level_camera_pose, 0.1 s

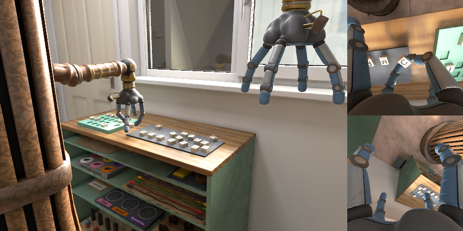R 274 99 577, 0 100 0, -69 0 73, 195, tips 0 -110 179, 109 0 179, 0 109 179, -109 0 179. L -221 356 1162, 0 100 0, -100 0 -1, 22, tips 0 20 179, 135 0 166, 0 -22 179, -138 0 164. Base. Camera 419, 0 26 96, 100 1 0
R568525394500600500431500573195t500500500i500500500m500500500r500500500 L445589540500600500400500499022t500500500i500500500m500500500r500500500 B500500500

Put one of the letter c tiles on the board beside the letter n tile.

L440588547500600500403500476007t500497498i505500495m500505498r501500501
